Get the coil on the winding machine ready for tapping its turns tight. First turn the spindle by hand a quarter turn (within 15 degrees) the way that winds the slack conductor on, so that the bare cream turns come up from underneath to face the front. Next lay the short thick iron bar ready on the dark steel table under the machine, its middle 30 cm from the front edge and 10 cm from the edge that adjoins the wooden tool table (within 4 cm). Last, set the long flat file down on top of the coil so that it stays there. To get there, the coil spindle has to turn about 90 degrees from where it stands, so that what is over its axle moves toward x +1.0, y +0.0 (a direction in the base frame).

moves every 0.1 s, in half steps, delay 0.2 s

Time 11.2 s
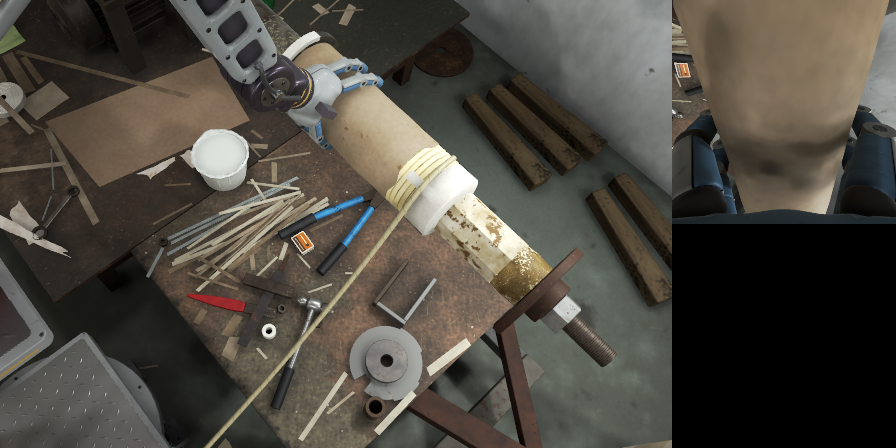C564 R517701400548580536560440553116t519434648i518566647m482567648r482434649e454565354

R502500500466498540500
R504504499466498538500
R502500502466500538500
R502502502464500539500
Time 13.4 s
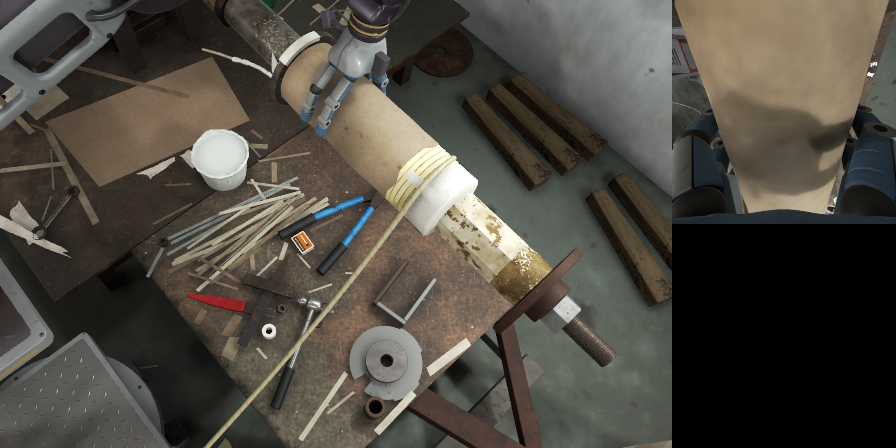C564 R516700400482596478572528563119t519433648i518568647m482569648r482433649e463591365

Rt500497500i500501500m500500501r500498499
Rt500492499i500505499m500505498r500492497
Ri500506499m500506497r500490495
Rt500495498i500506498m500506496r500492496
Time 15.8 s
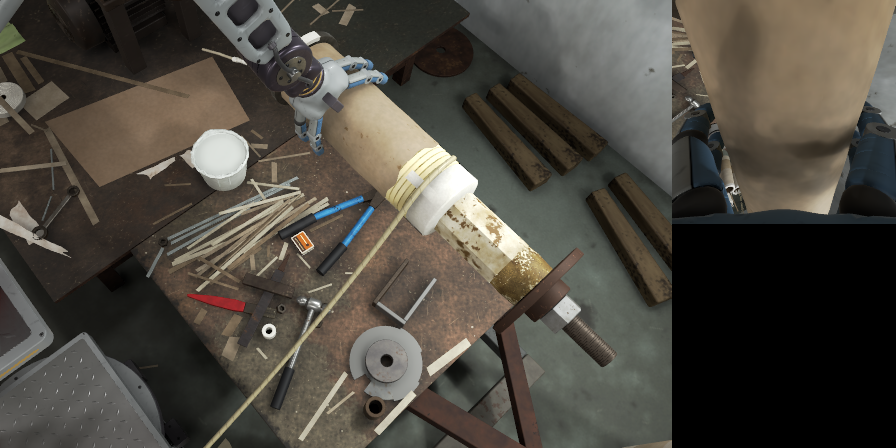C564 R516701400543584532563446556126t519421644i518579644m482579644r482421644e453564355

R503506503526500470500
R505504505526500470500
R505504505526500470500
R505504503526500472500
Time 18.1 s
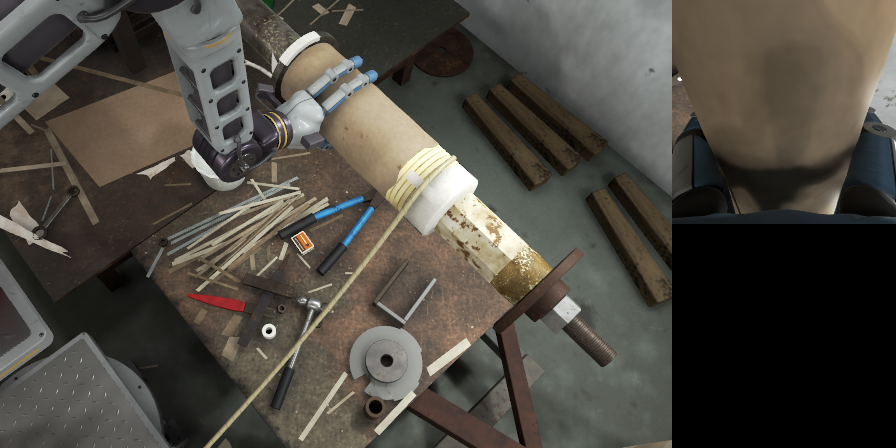C564 R518701402573535559527407523126t519426646i518574646m482574646r482428647e464585360

R507504505480500521500i500492503
R508506506479500523500
R508508506477500526500
R505508505477500526500
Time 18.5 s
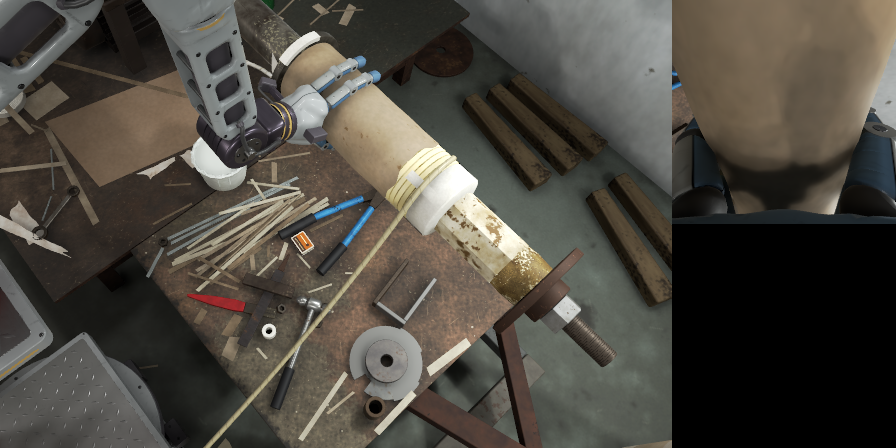C564 R518702402568548555536413532126t519426646i518574646m482573646r482428647e462579358

R505506505477500526500
R505508505477500526500
R505508503477500524500
R503508503477500524500t500501501r500508503
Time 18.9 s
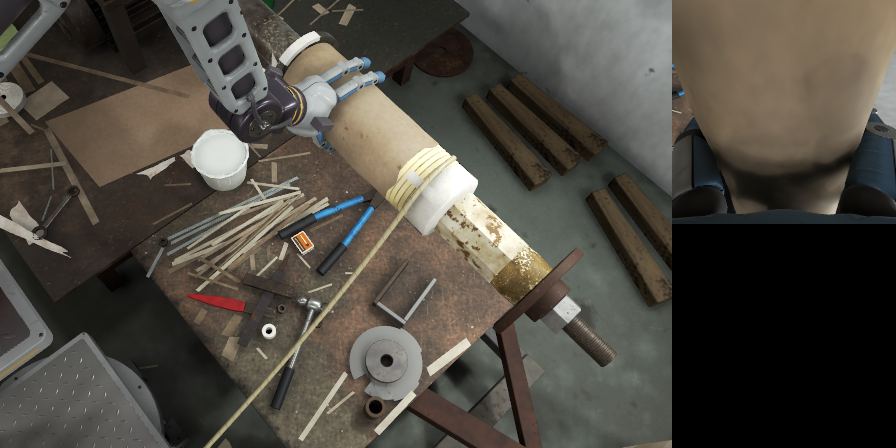C564 R518703402559565548549424543126t519426646i518575645m482574646r482427647e458572356

R503508503480500521500
R503508503483500516500
R503510503488500511500
Rr500506502
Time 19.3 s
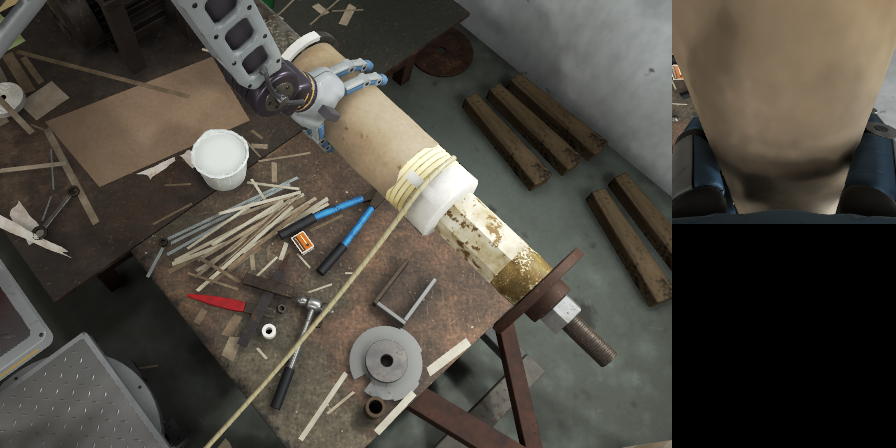C564 R518703401550577539558437551126t519425646i518575645m482574646r482428647e456568355

hold
hold
R503506503500500498500t500501500i500496502m500497501r500502501
R500504502506500492500t500501500i500500501m500500501r500499500
R498500498513500485500t500499500i500501500m500501500
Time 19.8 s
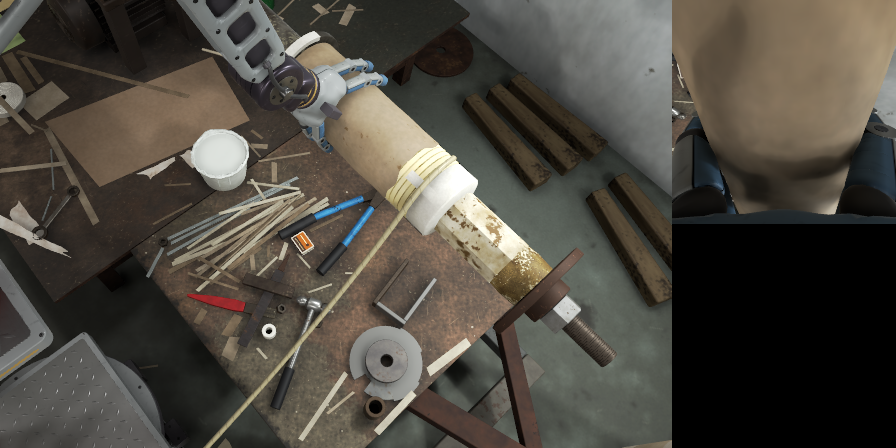C564 R518703401548579538560439552126t519425646i518575645m482574646r482429647e455567355

R493496495519500477500t500499500m500501500r500500501
R490494494524500472500t500498499i500500501m500501500
R488492492524500472500i500501500r500499500
R488494490524500472500t500498499i500502499m500503499r500498499
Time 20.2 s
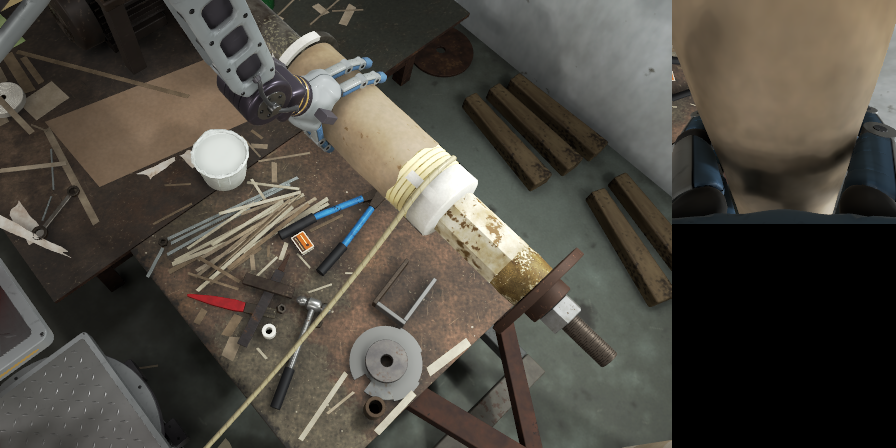C564 R518702401556570544553429546126t519423646i518576645m482575646r482426647e456569356

R490496490523500474500
R494500493518500480500t500501500i500501499r500498498
R497500497513500485500
Ri500499500m500499500
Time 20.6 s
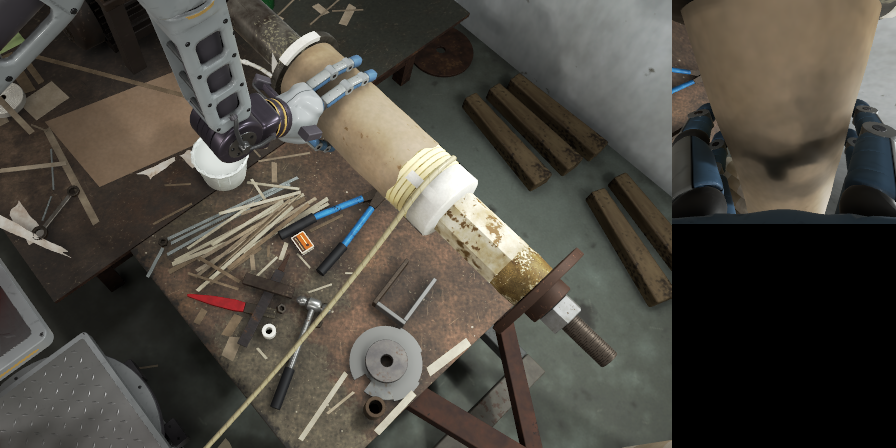C564 R515700400568549555537413532126t519421644i518578645m482577645r482425646e460576357

R500500500503500497500
Rr500499500
hold
Rt500502502
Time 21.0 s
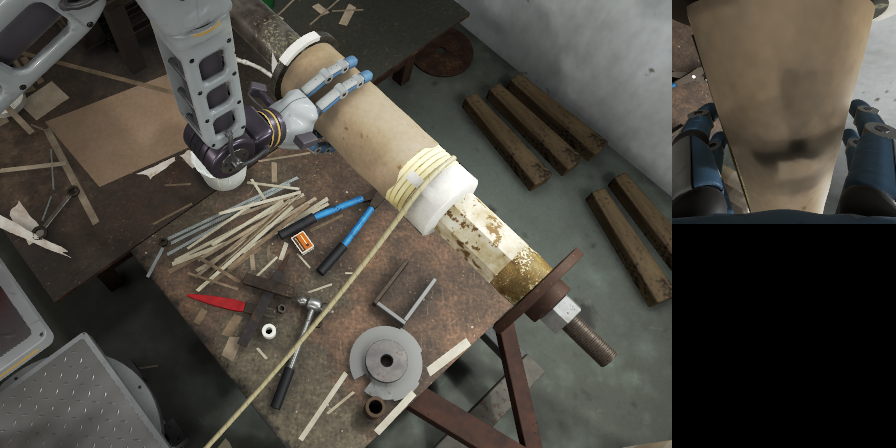C564 R515700399571541557531409527126t519423645i518577645m482577645r482424645e462580358

Rt500506502i500497502m500497502r500504502
Rr500505502
Ri500496501m500496501r500505501
Ri500495501m500495501r500504501
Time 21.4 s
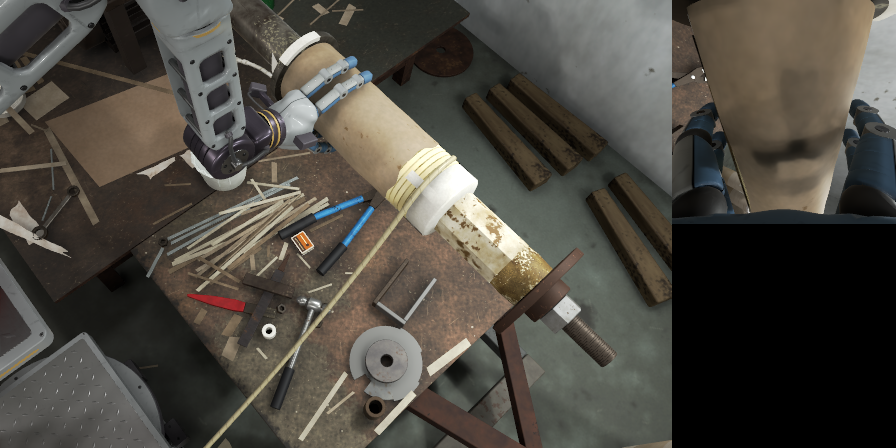C564 R515700399571541558531409527126t519425646i518577645m482576645r482423645e462580358

Rt500504500i500495500m500495500r500505500
Ri500495500m500495500r500505500
Rt500503500i500495500m500496500r500504500
Rt500503500i500499500m500501500r500504500
Rt500503501i500492502m500492502r500508502
Rt500514503i500476504m500475504r500523504
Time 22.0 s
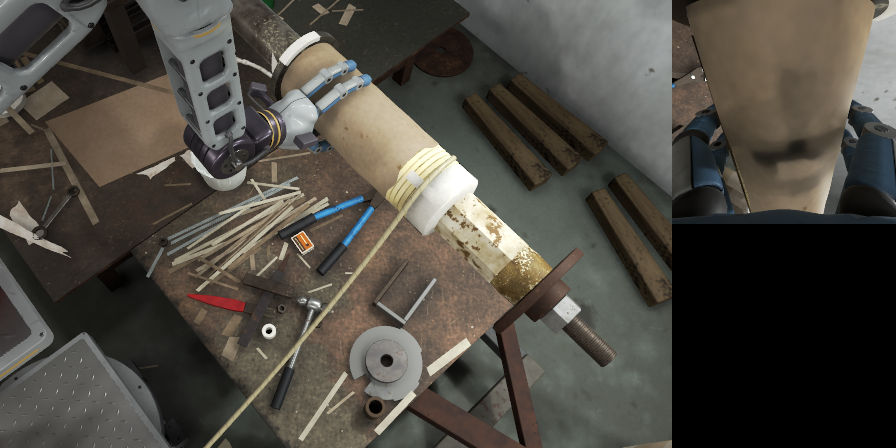C564 R515700399571541558531409527120t519433646i518569646m482569646r482433647e462580358

R500500500t500524504i500460503m500459503r500538503
Rt500527503i500457502m500457502r500542501
Rt500526503
Rr500541501
R500500500497500503500
R500498502493500506500
R500496502488500511500
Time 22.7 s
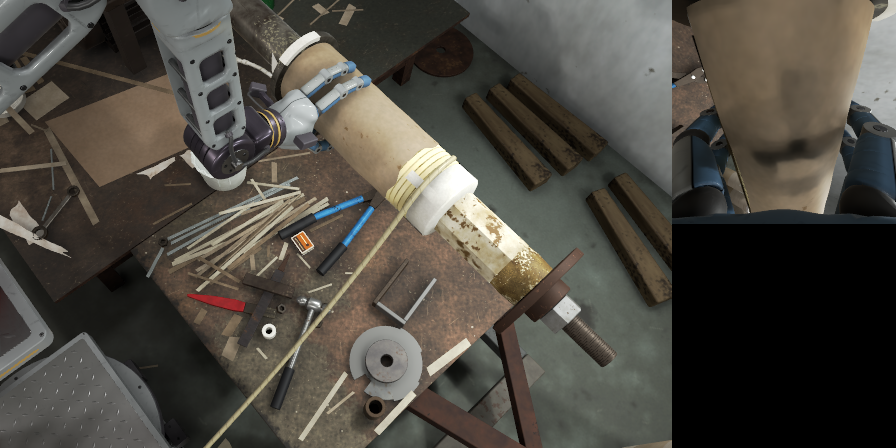C564 R515700399571541558531409527116t519435648i518567647m482567647r482435647e462580358

R500492502484500518500
R502492502480500521500
R500490502477500524500
R503490503475500526500
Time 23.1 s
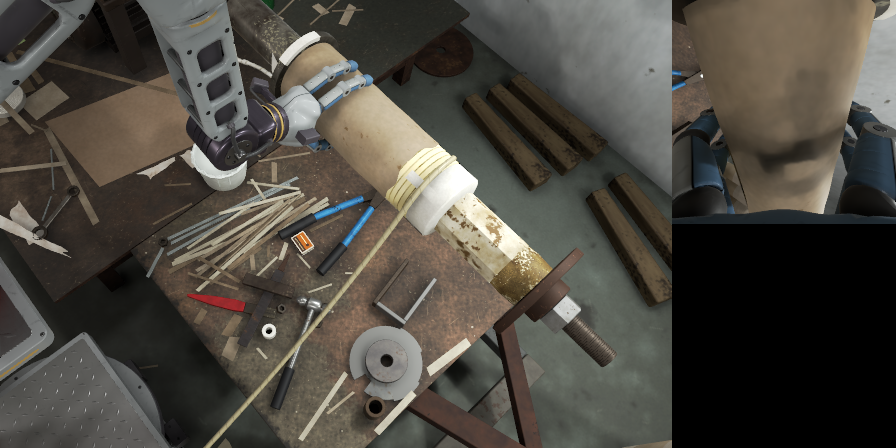C564 R515700399568548555536412531116t519434648i518566647m482566647r482435647e461577357

R500488502476500528500
R500488500476500528500
R502488502474500528500
R502488502474500528500
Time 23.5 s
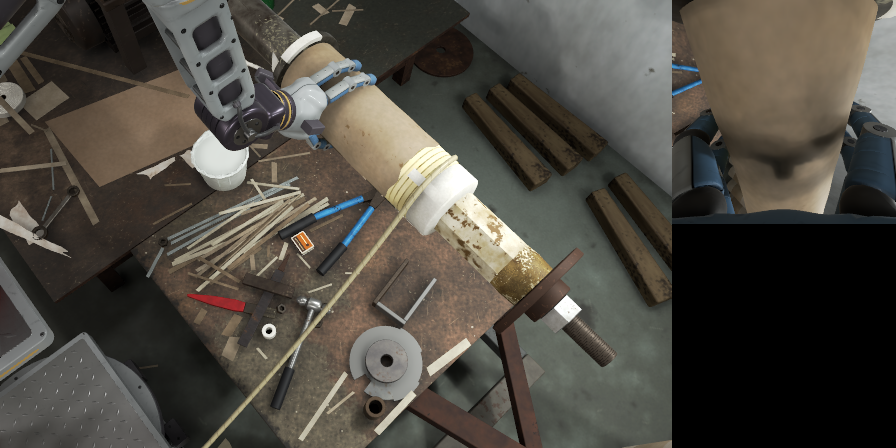C564 R516700400563560550545420540116t519434648i518566647m482566647r482434647e457571356

R502488502476500528500
R502490502477500526500
R502490502480500521500
hold
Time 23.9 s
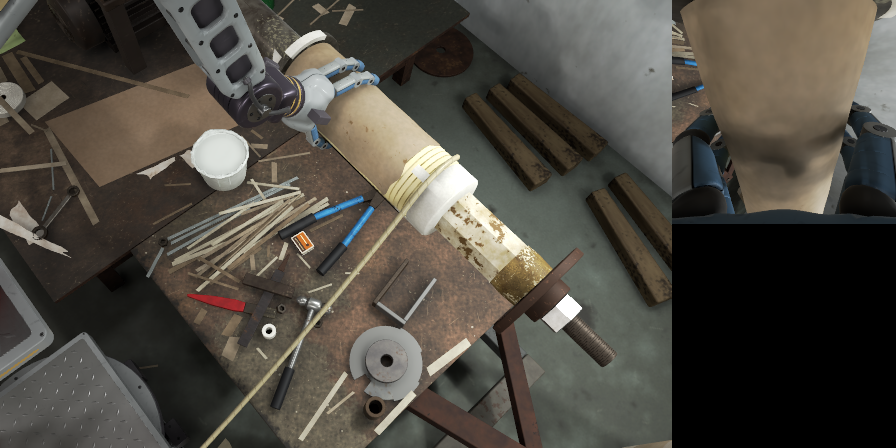C564 R516699400555571543554430547116t519434647i518566647m482566647r482434647e455566354

hold
hold
R503494503487500515500
R505494503484500518500
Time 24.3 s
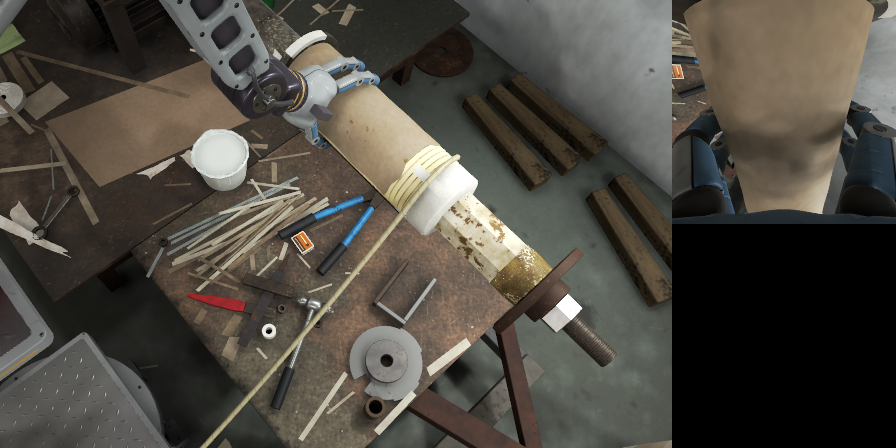C564 R515699400553574541556433549117t519433647i518566647m482566647r482434647e454564354

R505494503480500521500
R505494503479500523500
R505496505479500523500
R505498505477500524500
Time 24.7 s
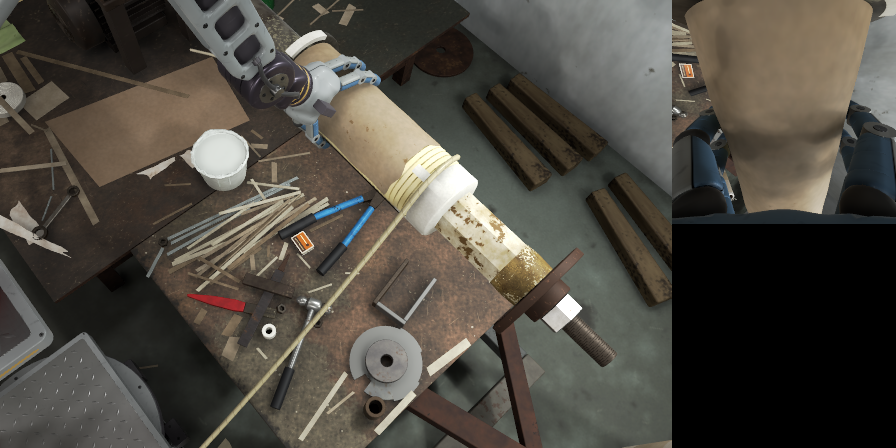C564 R516699400548579537560439553116t519433648i518566647m482565647r482433647e453563354

R505498505477500524500
R507498505479500523500
R507496505479500523500
R507496505477500526500
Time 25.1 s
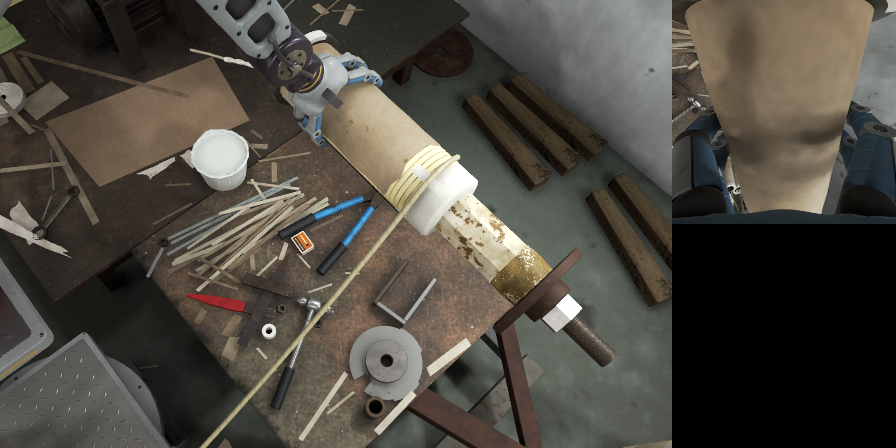C564 R516699400539587529565451558117t519433647i518565647m482565647r482433647e452562354

R505494505477500526500
R505494505479500523500
R507500505481500523500
R505496503479500523500
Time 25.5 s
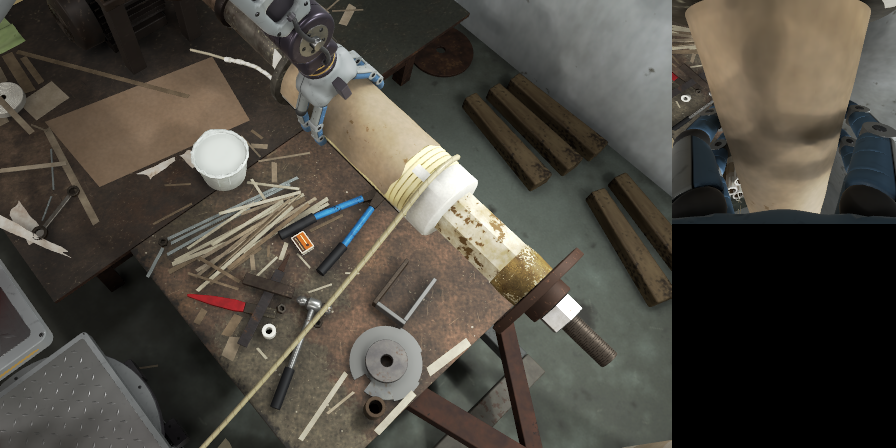C564 R516699400529594520570465562116t519433647i518565647m482565647r482433647e452563355

R505496505479500523500
R507498505479500523500
R507500505479500523500
R507496505477500524500
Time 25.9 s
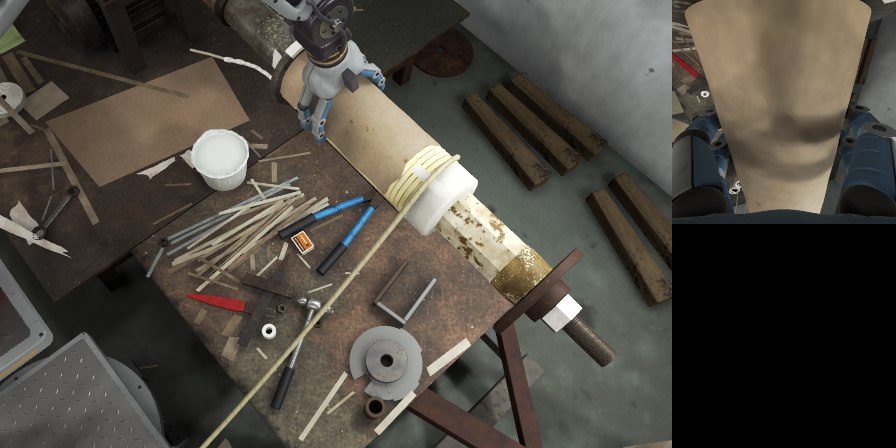C564 R516699400519597512573478564116t519433647i518565647m482565647r482433647e453566356

R507496505477500526500i500461502m500461502
R507502505479500525500
R507500505479500523500
R508498506479500523500
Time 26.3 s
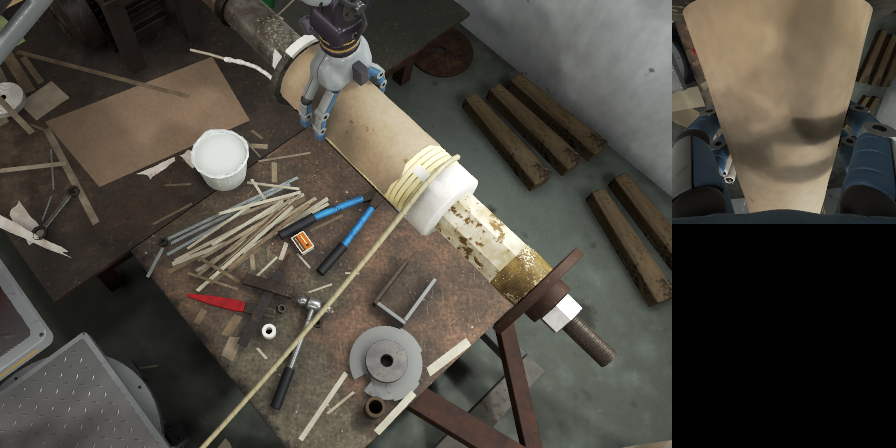C564 R516699400508600502575492566116t519433647i518565647m482564647r482433647e455570358

R508498506477500524500
R508502506477500526500
R508500506479498523500i500460502m500460502
R508498506481500523500
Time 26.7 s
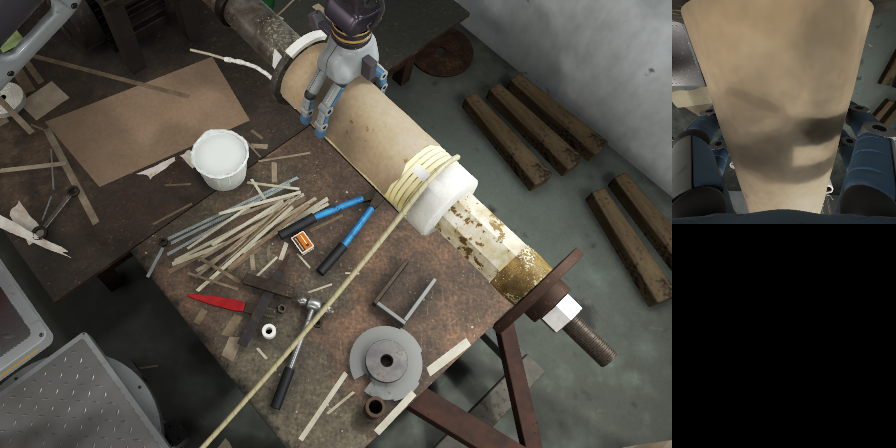C564 R517699401498600492575507566116t519433647i518565647m482564647r482433647e458576361

R506500507482500520500
R505502505
R505502505489500513500
hold
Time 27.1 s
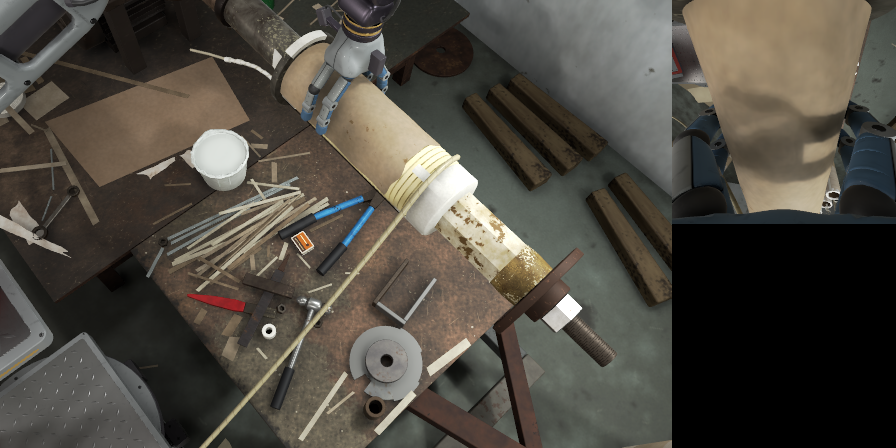C564 R517699401489598486574518565116t519432647i518564647m482564648r482433647e461583363

hold
hold
Rt500514503i500480503m500480503r500522504
Rt500499500i500500501m500500501r500500501
Ri500501500m500501500r500499500
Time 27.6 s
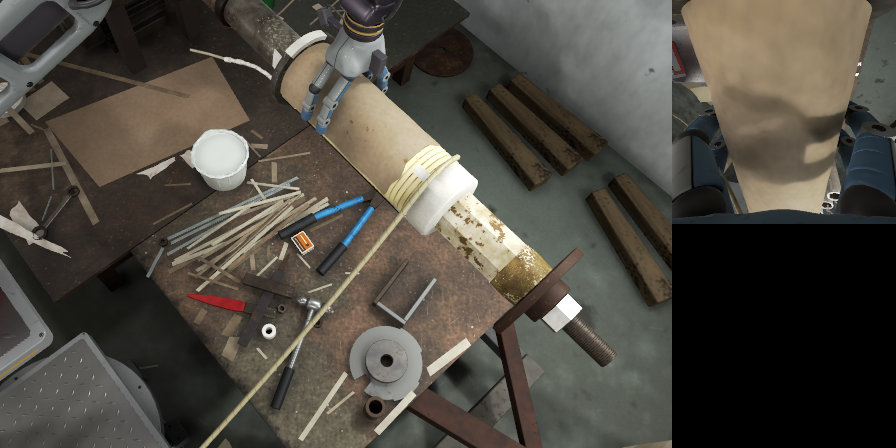C564 R517699401489598485574518565116t519432647i518564647m482564648r482432647e461584363

hold
Rt500502501i500501500m500502500r500502501
Rt500501501i500502500r500501501
Rt500498501i500505500m500505500r500498501
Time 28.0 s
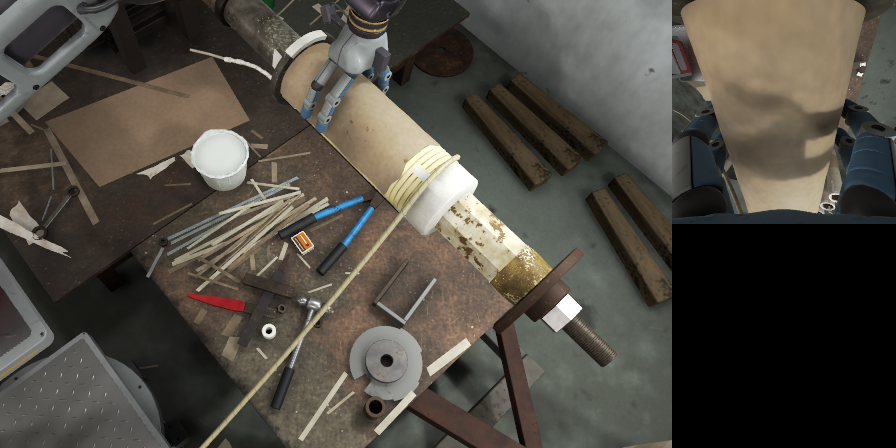C564 R517699401486597482573522565121t519428646i518565648m482565648r482428646e462587364

hold
Rt500499500
hold
R498502498502500498500t500499500i500503500m500502500r500500499
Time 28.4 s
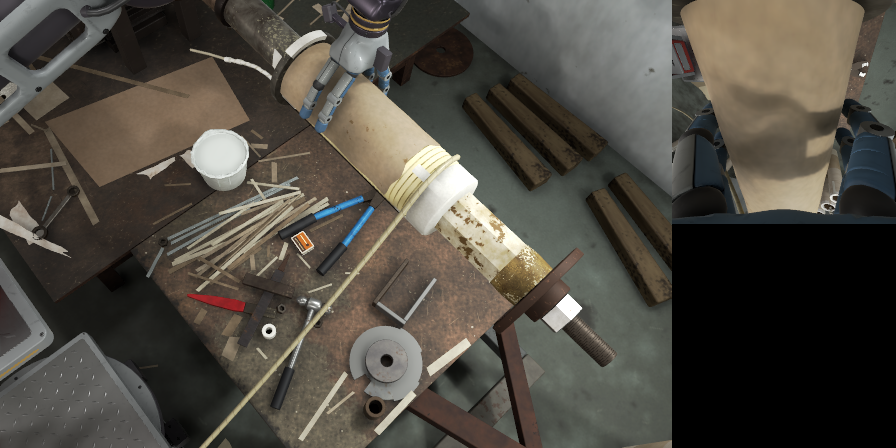C564 R517699401485597481573524564126t519425647i518570647m482570648r482426647e462588364

R495498497506500492500t500499500m500503499r500499499
R495494495513500485500t500501500i500503499r500499499
R494492493519500477500t500501500m500502499r500499500
R492492494523500474500r500501501
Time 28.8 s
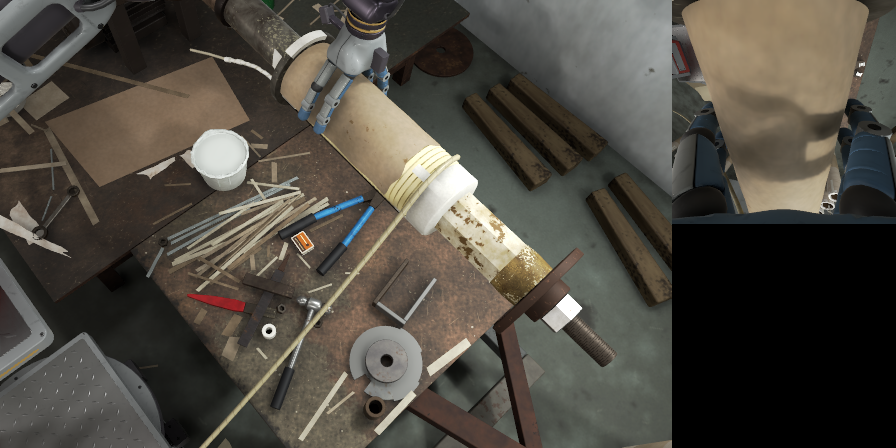C564 R517699401488598484574519565126t519425647i518573647m482572647r482426646e461586364

R492492494525500474500
R492492494524500472500r500501500
R492492494524500472500
R490494494524500472500
